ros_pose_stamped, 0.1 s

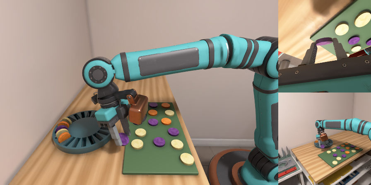R 786 120 93, -27 16 -95, -51 -86 0, 43. Base. Camera 757 516 455, -5 -89 -45, -100 5 1
pose: {position: {x: 0.7858, y: 0.1198, z: 0.0926}, orientation: {x: -0.952, y: 0.263, z: 0.153, w: 0.040}}
gripper: {position: 0.0426}
base: {forward: 0.0000, left: 0.0000, turn_left: 0.000}

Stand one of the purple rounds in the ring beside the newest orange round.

pose: {position: {x: 0.8307, y: 0.1082, z: 0.0987}, orientation: {x: -0.967, y: 0.248, z: 0.056, w: 0.015}}
gripper: {position: 0.0391}
